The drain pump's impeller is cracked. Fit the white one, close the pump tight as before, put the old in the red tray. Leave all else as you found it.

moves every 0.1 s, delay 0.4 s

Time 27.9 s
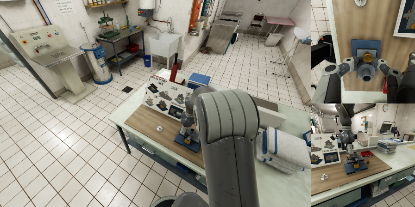C546 R549683362500600500553500585037t500474676i530625657m500534680r470625657e532550288

R525500487
R529500488t500507499m500502500
R511501480t500510498
R485500470t500509498
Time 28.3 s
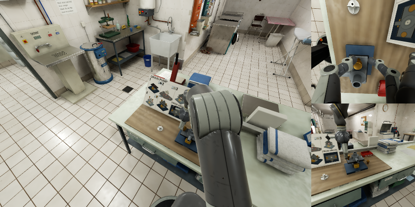C546 R551683371499600499553501585032t500468676i530625657m500524678r470625657e534555293

R476499481t500506499
R480499503t500501500
R479501514t500498500
R473501513t500497501m500494499
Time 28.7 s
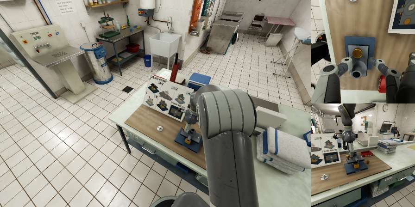C546 R558683364499600500553501585032t500471676i530625657m500526678r470625657e536551290

R483500512m500491498
R502500515m500488498
R511500513t500499500m500495499
Rm500500501
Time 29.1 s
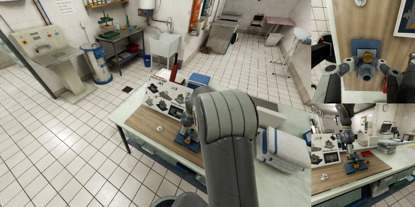C546 R550682362500600500554500584035t500474675i530625657m500533679r470625657e532550288

Rm500502501
Rm500502500
hold
hold
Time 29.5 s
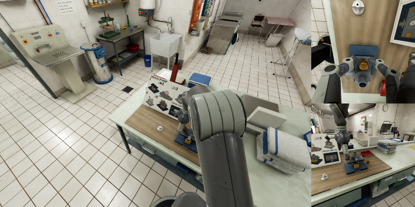C546 R548683368500600499553500585028t500472676i530625657m500524678r470625657e532553291

R501500500
hold
hold
hold
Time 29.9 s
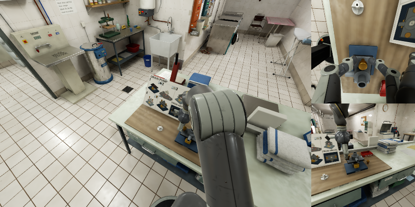C546 R549682368500600500553500585030t500472676i530625657m500525678r470625657e533553291

hold
R506500510
R512500516
R515500505
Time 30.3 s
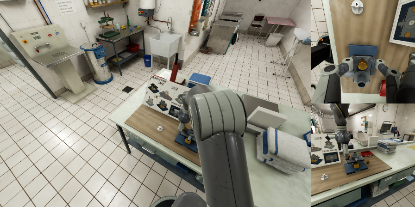C546 R549683368500600500553500585031t500472676i530625657m500526678r470625657e533553291

R518500491
R526500487t500506499
R529500488t500508498
R511501479t500512498e499488488
